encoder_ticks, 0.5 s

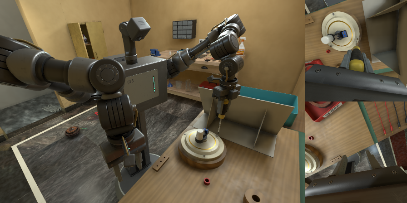R joints 135 33 -126 111 -69 31 -18, 490 -271 246, 1 0 -100, 0 -100 0, 56. L joints 131 29 -117 113 -71 31 158, 477 222 248, 0 0 -100, 22 98 0, 29. Torso joints 690. Base. Camera 783 -356 634, -74 47 -48, 57 82 -7
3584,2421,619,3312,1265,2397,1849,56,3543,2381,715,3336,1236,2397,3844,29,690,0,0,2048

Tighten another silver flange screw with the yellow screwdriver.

3584,2420,619,3312,1265,2397,1849,56,3528,2396,713,3358,1240,2373,3872,0,690,0,0,2048
